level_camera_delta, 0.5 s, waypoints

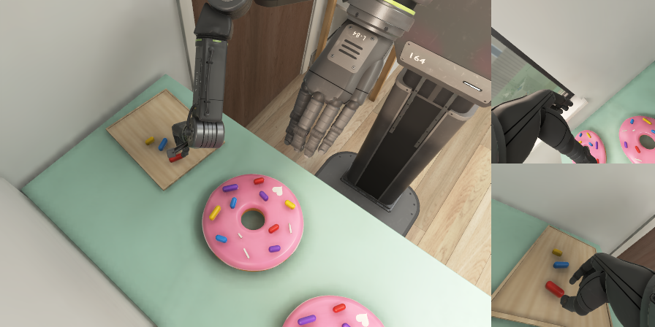R -168 837 516, -16 98 -9, -47 0 88, 12, tips 13 22 104, 12 57 105, 6 37 63, -8 34 55, -18 33 50. L 89 359 272, 0 100 0, 63 0 77, 81, tips 13 10 103, 18 -89 104, 3 -90 105, -11 -90 102, -24 -88 86. Base. Camera 1683, 1 87 49, 100 -1 0

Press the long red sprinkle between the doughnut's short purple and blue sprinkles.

R496506499500502501499t500500500i500500500m500499500r500500500l500500500 L500500500500500500500 B500500500
